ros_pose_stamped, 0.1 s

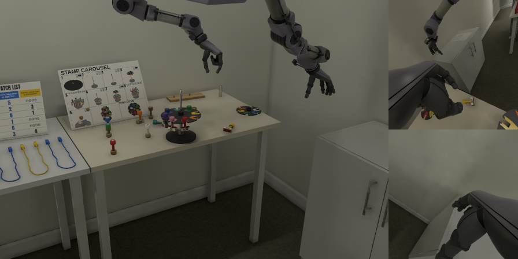R 604 17 991, 0 0 -100, 100 0 0, 96, tips 15 -12 123, 26 105 124, 5 106 125, -16 106 122, -40 102 103. L 180 263 1100, -9 -13 -99, -80 60 0, 18, tips 15 -24 125, 22 -69 125, 5 -44 74, -11 -40 66, -27 -38 59. Base. Camera -797 -1272 1608, 45 79 -41, 87 -49 1
right_pose: {position: {x: 0.6042, y: 0.0166, z: 0.9910}, orientation: {x: 0.707, y: 0.707, z: 0.000, w: 0.000}}
right_gripper: {position: 0.0960}
right_thumb: {thumb_x: 0.0150, thumb_y: -0.0121, thumb_z: 0.1231}
right_index: {index_x: 0.0259, index_y: 0.1054, index_z: 0.1244}
right_middle: {middle_x: 0.0050, middle_y: 0.1063, middle_z: 0.1253}
right_ring: {ring_x: -0.0161, ring_y: 0.1062, ring_z: 0.1217}
right_little: {little_x: -0.0397, little_y: 0.1020, little_z: 0.1032}
left_pose: {position: {x: 0.1803, y: 0.2632, z: 1.0997}, orientation: {x: 0.448, y: -0.890, z: 0.038, w: 0.071}}
left_gripper: {position: 0.0178}
left_thumb: {thumb_x: 0.0151, thumb_y: -0.0237, thumb_z: 0.1246}
left_index: {index_x: 0.0225, index_y: -0.0693, index_z: 0.1252}
left_middle: {middle_x: 0.0050, middle_y: -0.0437, middle_z: 0.0743}
left_ring: {ring_x: -0.0113, ring_y: -0.0402, ring_z: 0.0660}
left_little: {little_x: -0.0270, little_y: -0.0376, little_z: 0.0595}
base: {forward: 0.0000, left: 0.0000, turn_left: 0.000}

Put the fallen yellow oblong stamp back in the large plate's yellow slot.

right_pose: {position: {x: 0.6040, y: 0.0166, z: 0.9909}, orientation: {x: 0.707, y: 0.707, z: 0.000, w: 0.000}}
left_pose: {position: {x: 0.1801, y: 0.2633, z: 1.0998}, orientation: {x: 0.448, y: -0.891, z: 0.038, w: 0.071}}
left_gripper: {position: 0.0179}
left_thumb: {thumb_x: 0.0152, thumb_y: -0.0237, thumb_z: 0.1246}
left_index: {index_x: 0.0224, index_y: -0.0695, index_z: 0.1252}
left_middle: {middle_x: 0.0050, middle_y: -0.0437, middle_z: 0.0744}
left_ring: {ring_x: -0.0113, ring_y: -0.0402, ring_z: 0.0661}
left_little: {little_x: -0.0270, little_y: -0.0375, little_z: 0.0596}
base: {forward: 0.0498, left: 0.0000, turn_left: 0.000}
